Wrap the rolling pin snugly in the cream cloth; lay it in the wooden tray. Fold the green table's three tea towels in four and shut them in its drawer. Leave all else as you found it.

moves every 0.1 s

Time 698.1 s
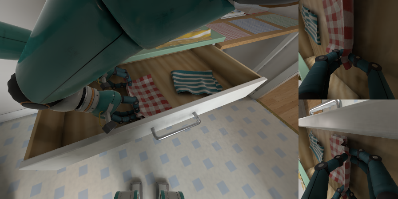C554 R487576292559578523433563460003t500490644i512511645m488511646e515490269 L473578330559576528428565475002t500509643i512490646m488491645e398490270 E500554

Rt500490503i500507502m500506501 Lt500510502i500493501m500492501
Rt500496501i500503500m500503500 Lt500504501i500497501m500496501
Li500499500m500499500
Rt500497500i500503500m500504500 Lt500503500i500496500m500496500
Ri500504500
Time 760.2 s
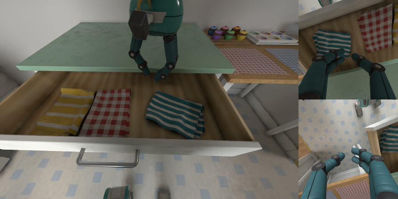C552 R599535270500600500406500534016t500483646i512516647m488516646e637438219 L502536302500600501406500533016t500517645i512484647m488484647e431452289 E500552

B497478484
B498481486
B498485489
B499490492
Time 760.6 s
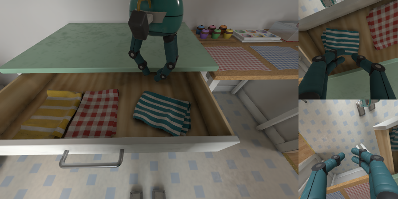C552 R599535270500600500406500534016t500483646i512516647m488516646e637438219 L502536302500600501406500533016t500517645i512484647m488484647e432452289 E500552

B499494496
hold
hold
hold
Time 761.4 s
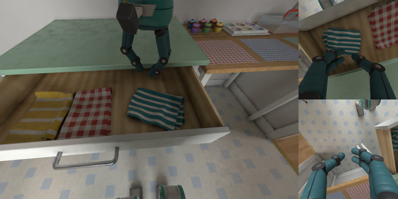C554 R596534278500600500404500527016t500483646i512516647m488516646e639438229 L497535303500600501403500526016t500517645i512484647m488484647e429452285 E496554

hold
hold
hold
hold
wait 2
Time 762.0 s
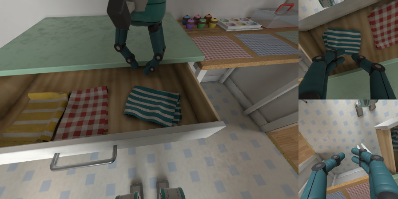C554 R595534280500600500403500525016t500483646i512516647m488516646e639437233 L495535303500600501403500523016t500517645i512484647m488484647e428452283 E494554

R484501503500500501500 L497501499500500499500i500501500m500501500
R467502505500499502500 L494503498
R461502506499499502500 L493504499500500498500
R462503506499499502500 L493504499500500498500
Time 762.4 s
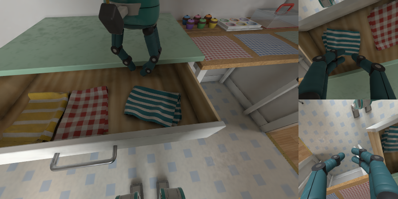C554 R582534282498600500403498524016t500483646i512516647m488516646e638443241 L492536302502600501403502523015t500517645i512485647m488485647e425452282 E494554

R462503506499499502500 L493504498499500498500
R462503506499499502500 L494504497499500498500
R462503506499499502500 L494504498500500498500
R462503506500499503500 L493505498500500498500
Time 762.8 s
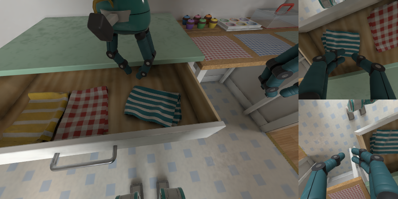C554 R565536285495600498403495522016t500483646i512516647m488516646e634452255 L490538301505600500403505523015t500517645i512485647m488485647e421453281 E494554

R462503506500499503500e483517530 L493505498500500498500
R462503506499499502500e479516532 L493504498500500498500
R462503505499499502500 L493504498500500498500
R463504505499499502500t500501500 L494505498499500498500
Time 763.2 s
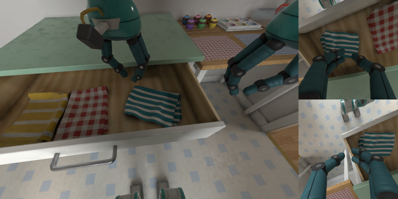C554 R548537287491600497403492521016t500483646i512516647m488516646e625460268 L487540300508600500403508523015t500517645i512485647m488485647e417455280 E494554

R465507504499498503500 L495509498499500498500t500499500
R468509502499498503500i500499499 L495512498500500497500t500499500m500501500
R469511501499499503500m500499501 L495514497500500497500
R469511501499499504500 L496514497500500497500
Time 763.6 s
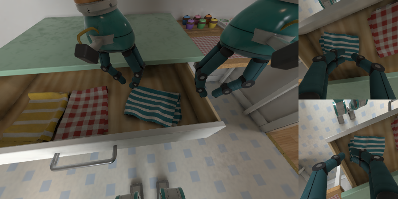C554 R533541288487599495402489519014t500484646i512515646m488515647e615468278 L485545299512599500403512523014t500516645i512485647m488486647e413458278 E494554

R470511501499498504500m500499500 L496514498500500497500
R470510501500498503500t500501499 L496514497500500497500m500501500
R469510501500499503500t500501500m500499500 L496514498500500497500t500497499i500503499m500503499
R470511501499499504500 L496515498500500497500t500501500i500501500m500501500
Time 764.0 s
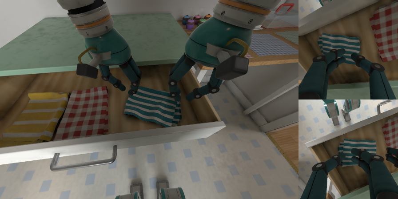C554 R520546288483598493403484517013t500485645i512515646m488514647e605475284 L483552298517599500404516523011t500515645i512486646m488487646e410463277 E494554

R480517500e485513506 L497516498500500498500t500500501m500499500
R490524499499500502500e492513501 L498518498499501498500
R495526499499500502500 L500519499t500499500m500499500
R496526499499500502500 L500519499500500498500
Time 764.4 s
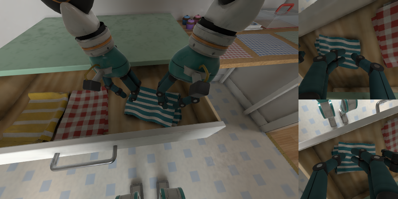C554 R515556287480597491403481517012t500485646i512515646m488514647e600482285 L483560298519598499405519524013t500515646i512486646m488486647e409468276 E494554

R495526499500500502500 L499519499500500498500e501510499
R495527499500500502500 L499520499500500498500
R495526500500500502500 L500519499
R495524500499501502500 L499518499500500499500
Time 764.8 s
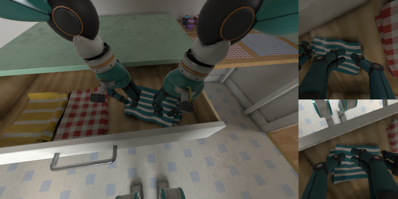C554 R512568287477597490404479517012t500485646i512515646m488514647e597489283 L482568297522598499405521523012t500515645i512486646m488486647e410474275 E494554

R497515500 L499510500500500499500
hold
L500500500
hold
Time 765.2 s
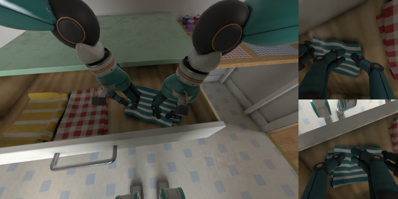C554 R512570287476597490404478518012t500485646i512515646m488514647e597491282 L482570297522597499405522523012t500515645i512486646m488486646e410475275 E494554

hold
R500500500
R500504501 L500503500
R501510502 L501508500
R501514503 L501512499
